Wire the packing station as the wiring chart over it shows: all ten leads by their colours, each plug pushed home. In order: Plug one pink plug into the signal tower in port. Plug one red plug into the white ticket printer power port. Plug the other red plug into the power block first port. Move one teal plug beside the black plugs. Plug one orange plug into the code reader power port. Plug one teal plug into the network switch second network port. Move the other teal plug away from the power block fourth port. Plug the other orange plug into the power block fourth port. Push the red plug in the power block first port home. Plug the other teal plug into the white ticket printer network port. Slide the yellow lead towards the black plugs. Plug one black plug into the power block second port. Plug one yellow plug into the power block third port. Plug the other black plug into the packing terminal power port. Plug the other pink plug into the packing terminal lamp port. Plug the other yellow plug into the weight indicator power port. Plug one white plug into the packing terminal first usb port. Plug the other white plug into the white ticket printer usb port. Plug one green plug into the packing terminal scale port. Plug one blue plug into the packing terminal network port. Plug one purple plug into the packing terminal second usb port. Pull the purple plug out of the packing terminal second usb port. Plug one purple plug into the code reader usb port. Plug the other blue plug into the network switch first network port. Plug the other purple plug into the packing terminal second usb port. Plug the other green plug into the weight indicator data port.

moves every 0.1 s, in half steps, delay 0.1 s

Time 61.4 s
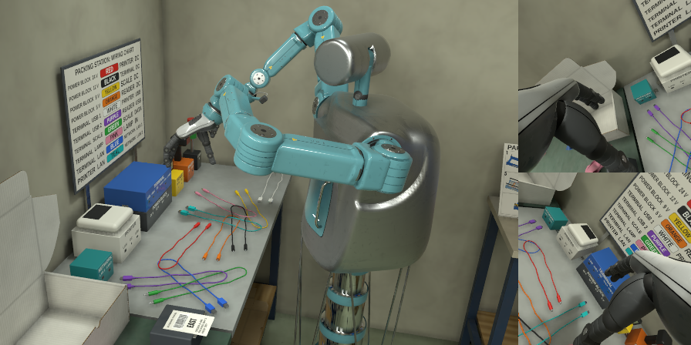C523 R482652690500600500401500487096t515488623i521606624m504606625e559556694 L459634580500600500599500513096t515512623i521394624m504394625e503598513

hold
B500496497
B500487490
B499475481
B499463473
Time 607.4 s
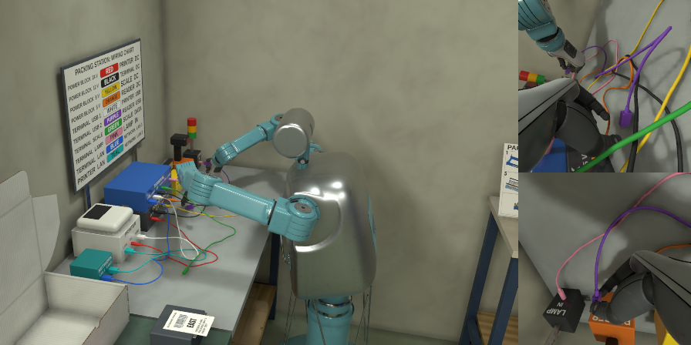C523 R456723789450511586492598483004t516533624i515561626m507545565e537675785 L440732716465592519463505407016t516475624i516431625m507457574e466673619

R497502507466494515500
R497502507464494514500
R497502507464494514500
R497502507464494514500t499507499i501492498
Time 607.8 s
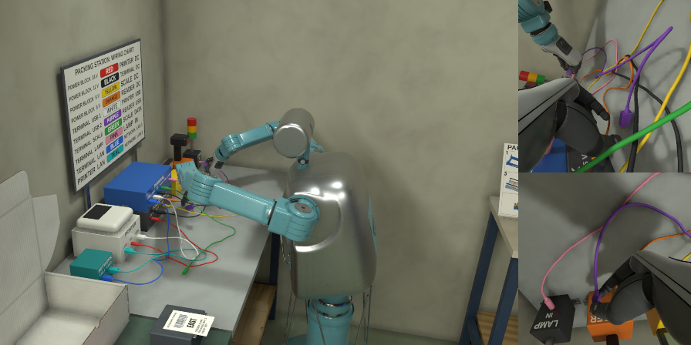C523 R455724790445526579483589459004t516533624i515561626m507545565e547678788 L440732716465592519463505407016t516475624i516431625m507457574e466673619

R497502507464494514500
R496502509464494512500
R498504509463494510500
R498504509463492510500
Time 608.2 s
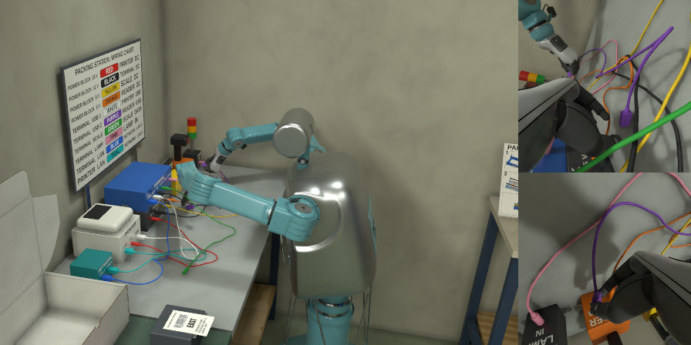C523 R454725791439541568478573436005t514533625i515561626m507545565e555681790 L440732716465592519463505407016t516475624i516431625m507457574e466673619

R498504509463492510500
R496502509461494510500
R496502509461494508500t501508498
R496504509463492508500
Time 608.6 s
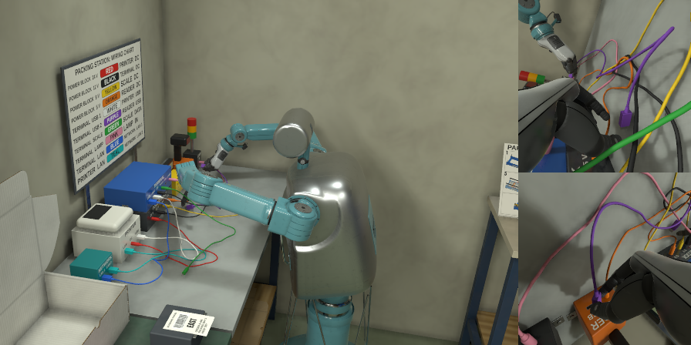C523 R453726792433553551477551417005t514533625i515561626m507545565e559684791 L440732716465592519463505407016t516475624i516431625m507457574e466673619

R498504509463492508500
R498504509462494506500
R496504509462494506500
R495506507462492506500
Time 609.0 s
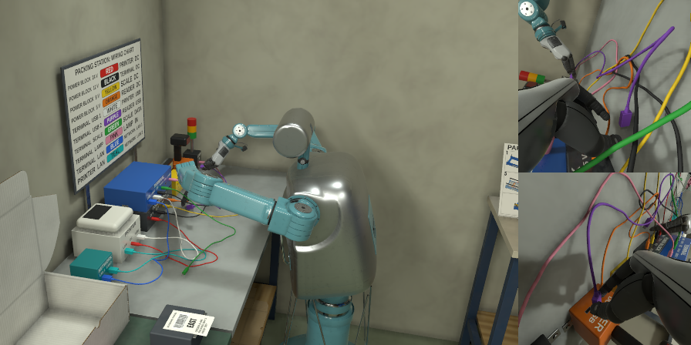C523 R453727793429561535479529407005t514533625i515561626m507545565e560685791 L440732716465592519464505407016t516475624i516431625m507457574e466673619

R493506508462492504500
R490512508466492503500
R482516510472494504500
R479518509482496504500
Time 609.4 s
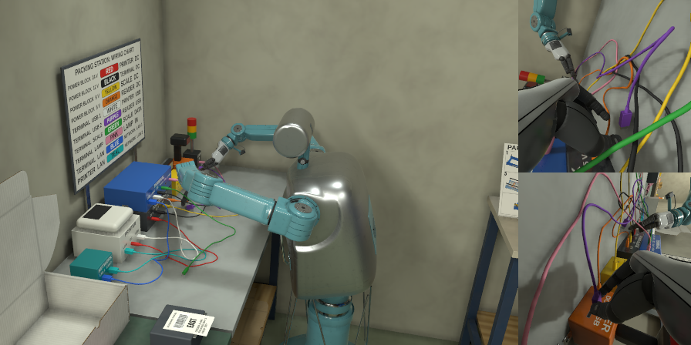C523 R451729794425565514484503401005t514533625i515561626m507545565e556687790 L440732716464592519464505407016t516475624i516431625m507457574e466673619

R481516506492498502500
R490510502
R496504501
hold
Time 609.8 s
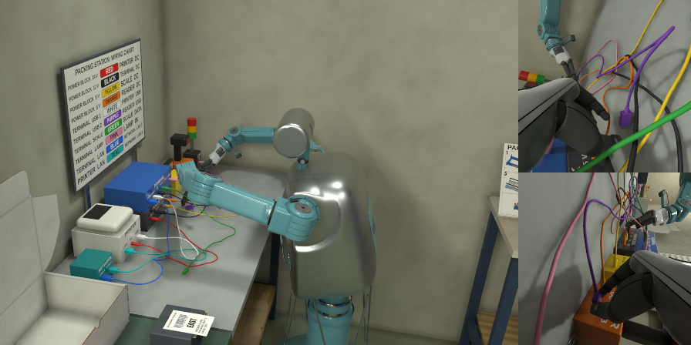C523 R447732795424565510485497401005t514533625i515561626m507545565e550688790 L440732716464592519464505407016t516475624i516431625m507457574e466673619

hold
R498502500498504500500
R494506501
R494504501500502500500
R494502501
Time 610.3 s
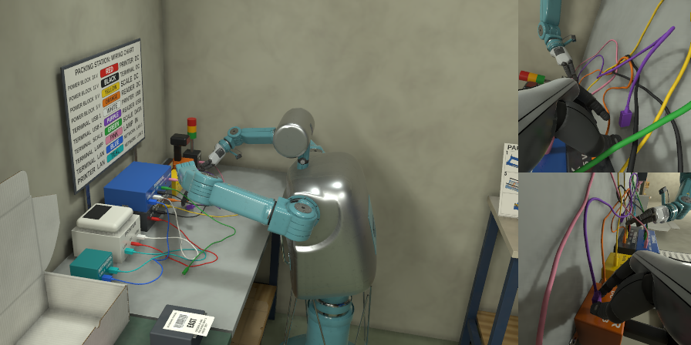C523 R447733795424565510483497401005t514533625i515561626m507545565e549689790 L440732716465592519463505407016t516475624i516431625m507457574e466673619

R494500501e498506498
R492500502500502498500t502508498e494510499
R492500502497504497500e494508499
R492496500495508497500e494504501
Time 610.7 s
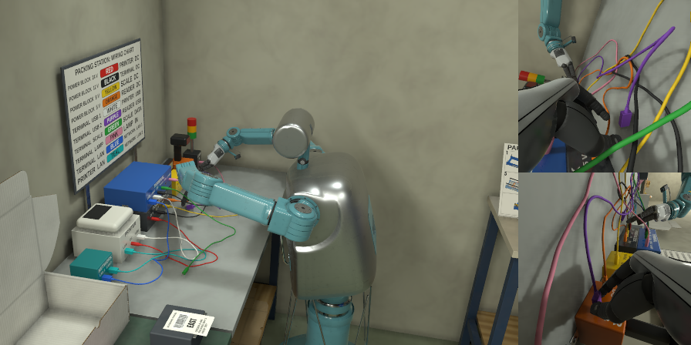C523 R446733796425565511483497402005t514533625i515561626m507545565e548690789 L440732716465592519463505407016t516475624i516431625m507457574e466673618

Rt501509497i501491497
R496500501t501510497i502490497m500500499
Rt501511496i502488496m500500498
Rt501512496i502487496
